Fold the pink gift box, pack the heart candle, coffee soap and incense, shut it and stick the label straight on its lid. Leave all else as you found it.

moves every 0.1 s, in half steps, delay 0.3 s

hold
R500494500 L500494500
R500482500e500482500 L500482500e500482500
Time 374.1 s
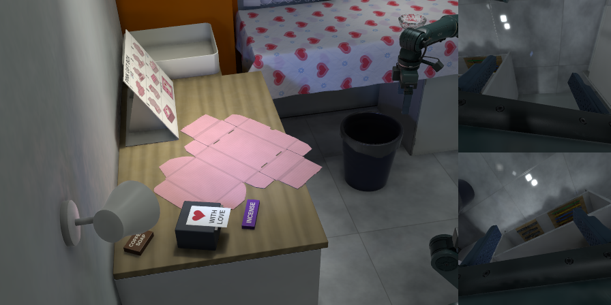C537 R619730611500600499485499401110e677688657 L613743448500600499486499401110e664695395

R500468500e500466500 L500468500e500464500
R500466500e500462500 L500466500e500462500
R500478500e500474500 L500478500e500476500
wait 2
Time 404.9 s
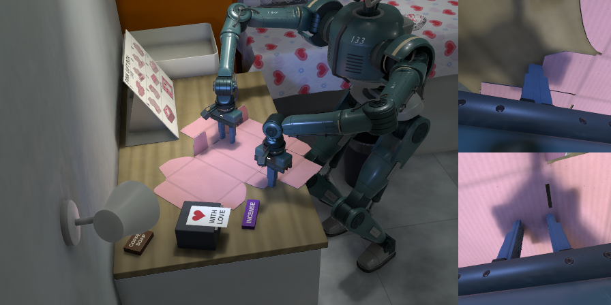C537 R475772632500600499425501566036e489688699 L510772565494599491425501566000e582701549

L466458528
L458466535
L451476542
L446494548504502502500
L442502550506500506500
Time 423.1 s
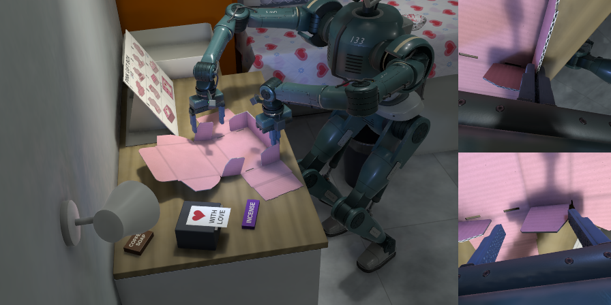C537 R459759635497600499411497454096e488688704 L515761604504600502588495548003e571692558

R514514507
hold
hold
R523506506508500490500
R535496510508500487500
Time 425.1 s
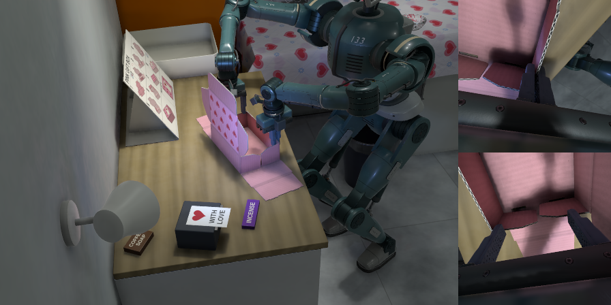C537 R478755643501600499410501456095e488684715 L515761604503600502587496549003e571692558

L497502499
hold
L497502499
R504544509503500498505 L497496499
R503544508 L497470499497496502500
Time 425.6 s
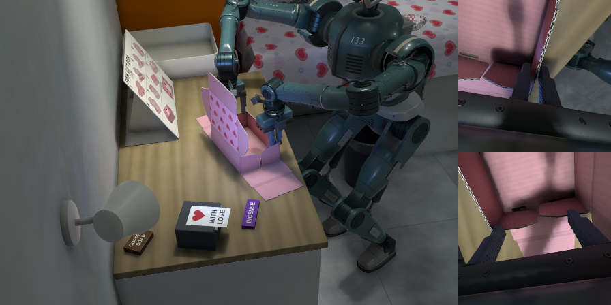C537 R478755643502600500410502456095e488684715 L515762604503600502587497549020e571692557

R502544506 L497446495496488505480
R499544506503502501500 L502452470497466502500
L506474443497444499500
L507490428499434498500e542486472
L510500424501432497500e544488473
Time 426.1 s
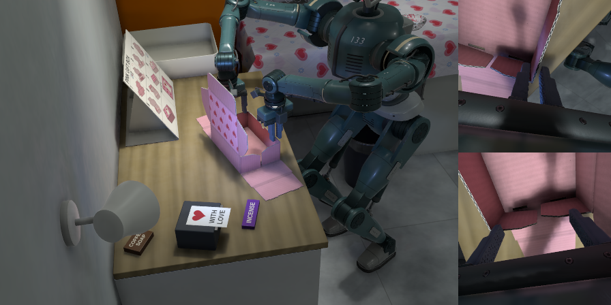C537 R479755644502600500410502456099e488684715 L516753601500600500581500559007e574687556

R501544504502502499500 L508504422501432497500
L508508422499432498500
L505516417499430498500
L503528414501430497500
L498542410501432497500
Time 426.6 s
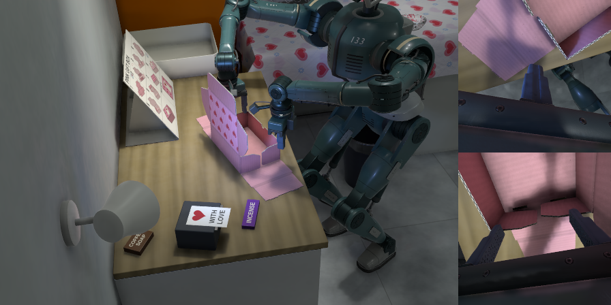C537 R479755644502600500410502456099e488684715 L520751581500600500529500596000e586685549

L495550410500434500500
L495550417500440500500
L494542430499450498500
L494526458499470498500
hold
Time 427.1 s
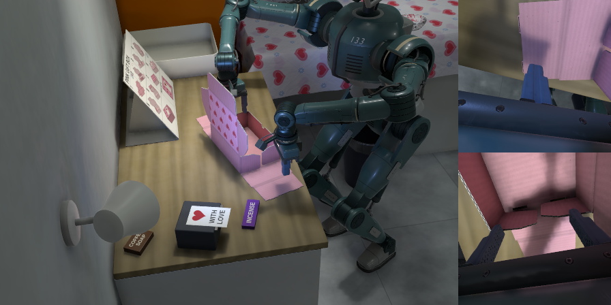C537 R479755644502600500410502456099e488684715 L521761558500600500468500595000e593690545

hold
L497502499
L497506499
R498544504 L500524500
L502542499
L501550497e496512501
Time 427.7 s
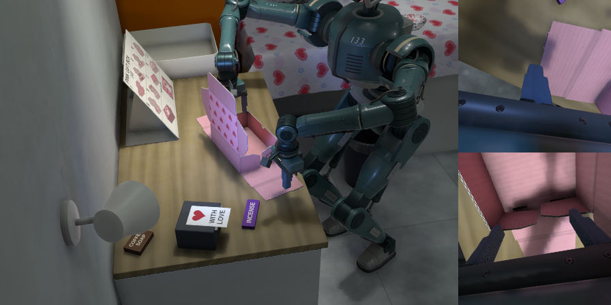C537 R479755644502600500410502456099e488684715 L521764553500600500455500589000e593692544

R497544502 L500548500
L496532505
L494514509
L492510513
L489508517504500499500
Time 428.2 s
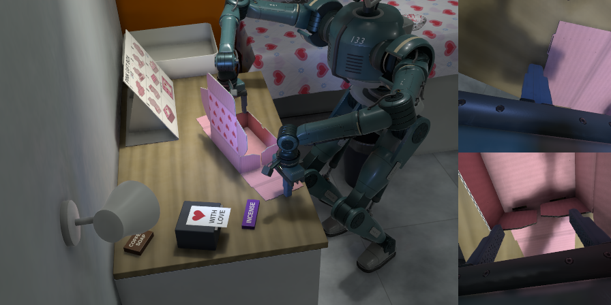C537 R478755643502600500410501456099e488684715 L522773553500600500456500590000e592695545

L491500516516500506500
L491490511530500513500
L490476514546502522500
L488466515557502527500
L484468523559500528500
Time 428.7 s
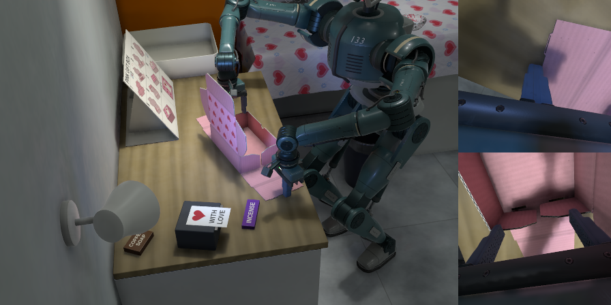C537 R478755643501600500410501456099e488684715 L521773554497600505455494589000e594697543

L479476530554500527514
L475488538539500519500
L471500546524502511527
L475500538513500506500
L481490532508500504523
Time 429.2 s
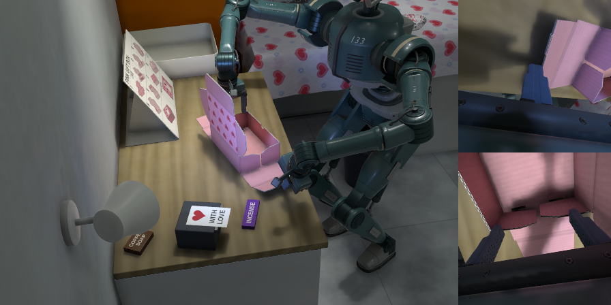C537 R478755643501600500410501456099e488684715 L520766557477586546461449577000e605704540

L482476531504500507500
L477466537502502511518
L479466533501500512500
L476466535499500513514
L472476540499500513500
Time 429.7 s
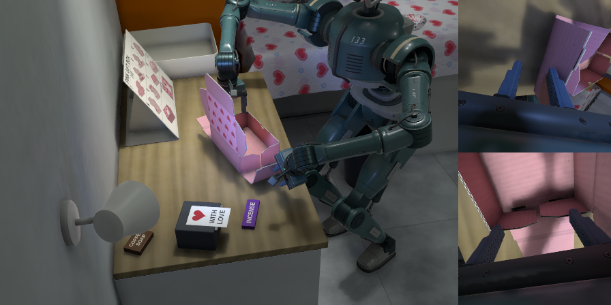C537 R478755643501600500410501456099e488684715 L514762567470577556467437570043e604706541

L469488544497502514504e489490502
L469498547497500514500
L468502550496500512500
L469508552495500511500
L469510552493500512500
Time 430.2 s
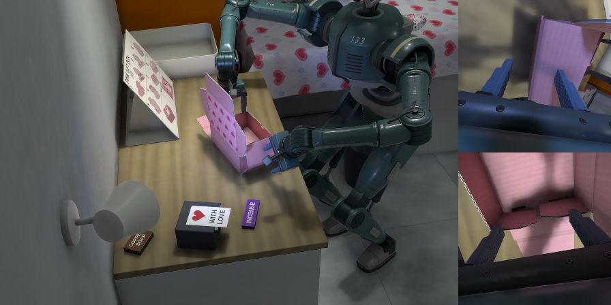C537 R478755643501600500410501456099e488684715 L508755577461574555476434571064e603704541

L469510552489500509500
L471512550482498505500
L481518539466492496500
L492526524452486489496
L499534510442480485500
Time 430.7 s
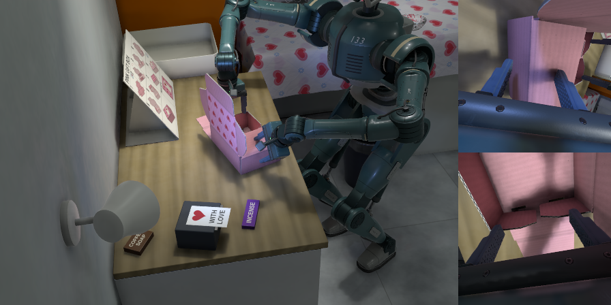C537 R478755643501600500410501456099e488684715 L500756591452573549482438576064e595701543

L506542508441478487491
L507548503447478489500
L507550503460482493489
L506546494473486499500
L506540494485492503487
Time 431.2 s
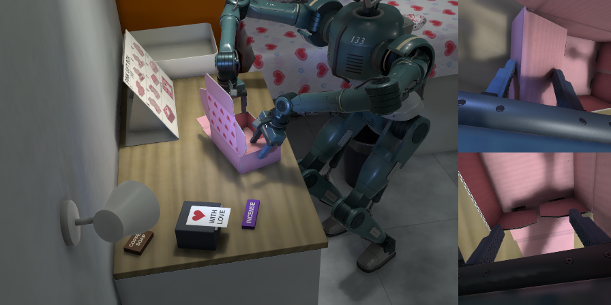C537 R478755643501600500410501456099e488684715 L499761594455589499464482592053e577683555

L507524481494496502500
L508510476500498500490e516498487
L506504477502498499468
L504502481
hold
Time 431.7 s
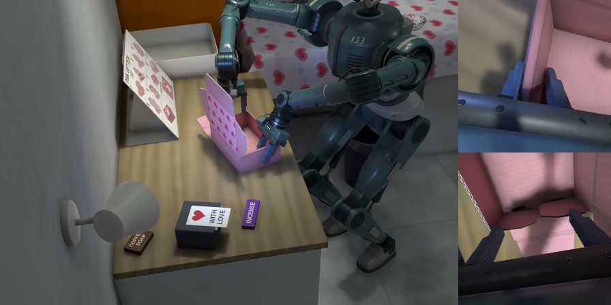C537 R478755643501600500410501456099e488684715 L501767592455586477456500590032e572683559

L497504495498500497500
hold
hold
L497514495503502501508
L498524497
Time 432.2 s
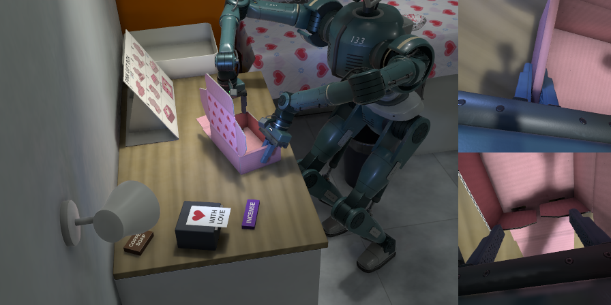C537 R478755643501600500410501456099e488684715 L502767590455586476455501589009e573682558

L499536496
L501548497503500498508
L501550497
L501546497
hold
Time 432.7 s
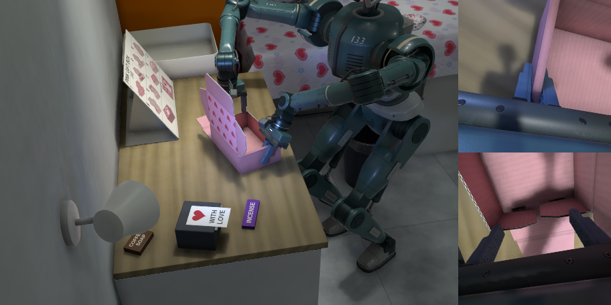C537 R478755643501600500410501456099e488684715 L502770590455586476455502589010e572685558

L499544496
hold
hold
R499522503 L497542495501502504490
R501498504503504498460e503488501
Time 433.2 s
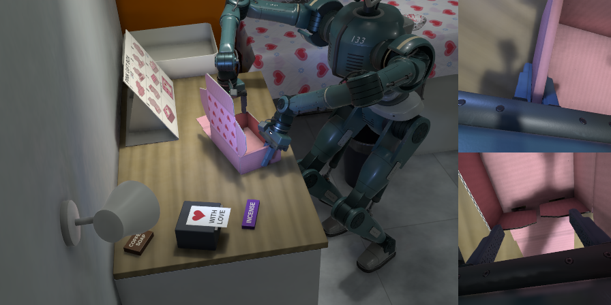C537 R478755643501600499410501456099e488684715 L503771590457587477455501589010e572685558

R508480519503512501460
R510470534499522503460
R495478551499540503460
R476494562500556500460
R468500564500564500460
